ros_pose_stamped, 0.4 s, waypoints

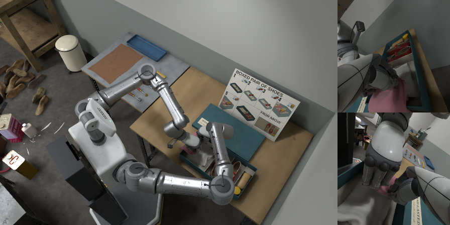R 546 -209 76, -6 -1 -100, -20 98 1, 0, tips 17 42 135, 26 55 136, 6 56 135, -11 51 131. L 468 -224 78, 10 -5 -99, -57 81 -10, 0, tips 18 -48 134, 24 -62 135, 7 -57 137, -12 -53 132. Base. Camera -7 -678 1493, 31 45 -84, 78 -63 -4
right_pose: {position: {x: 0.5464, y: -0.2092, z: 0.0763}, orientation: {x: 0.102, y: -0.994, z: 0.000, w: 0.028}}
right_gripper: {position: 0.0000}
right_thumb: {thumb_x: 0.0172, thumb_y: 0.0425, thumb_z: 0.1345}
right_index: {index_x: 0.0264, index_y: 0.0550, index_z: 0.1360}
right_middle: {middle_x: 0.0061, middle_y: 0.0560, middle_z: 0.1351}
right_ring: {ring_x: -0.0111, ring_y: 0.0512, ring_z: 0.1314}
left_pose: {position: {x: 0.4685, y: -0.2241, z: 0.0777}, orientation: {x: -0.303, y: 0.951, z: -0.039, w: 0.041}}
left_gripper: {position: 0.0000}
left_thumb: {thumb_x: 0.0181, thumb_y: -0.0477, thumb_z: 0.1335}
left_index: {index_x: 0.0240, index_y: -0.0620, index_z: 0.1350}
left_middle: {middle_x: 0.0066, middle_y: -0.0570, middle_z: 0.1371}
left_ring: {ring_x: -0.0115, ring_y: -0.0528, ring_z: 0.1317}
base: {forward: 0.0000, left: 0.0000, turn_left: 0.000}

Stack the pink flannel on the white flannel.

right_pose: {position: {x: 0.5585, y: -0.2648, z: 0.0587}, orientation: {x: 0.102, y: -0.994, z: 0.003, w: 0.029}}
right_thumb: {thumb_x: 0.0207, thumb_y: 0.0741, thumb_z: 0.1198}
right_index: {index_x: 0.0199, index_y: 0.0351, index_z: 0.1267}
right_middle: {middle_x: 0.0057, middle_y: 0.0475, middle_z: 0.1308}
left_pose: {position: {x: 0.4802, y: -0.2807, z: 0.0600}, orientation: {x: -0.302, y: 0.950, z: -0.058, w: 0.047}}
left_thumb: {thumb_x: 0.0217, thumb_y: -0.0754, thumb_z: 0.1194}
left_index: {index_x: 0.0221, index_y: -0.0469, index_z: 0.1289}
left_middle: {middle_x: 0.0053, middle_y: -0.0436, middle_z: 0.1306}
left_ring: {ring_x: -0.0115, ring_y: -0.0527, ring_z: 0.1317}
base: {forward: 0.0000, left: -0.0001, turn_left: 0.000}
